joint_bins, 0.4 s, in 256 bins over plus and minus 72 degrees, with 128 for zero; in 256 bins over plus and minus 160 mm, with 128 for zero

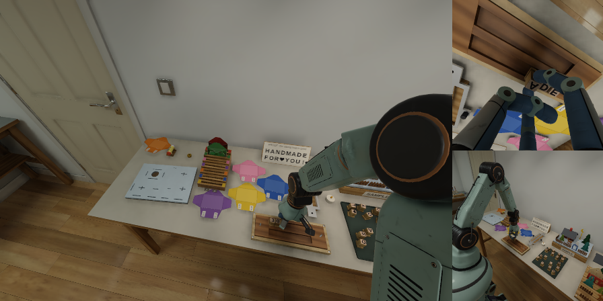R joints -8 26 124 -8 23 -75, 381 49 64, 0 -3 -100, 0 100 -3, 27, tips 0 29 102, 15 9 147, -14 9 147. Torso joints 283. Base. Head 11 44. Camera 52 226 737, 70 14 -70, 19 -98 0

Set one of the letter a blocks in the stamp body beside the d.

128 130 128 127 126 129 20 128 128 128 128 128 128 128 128 128 128 128 128 128 128 128
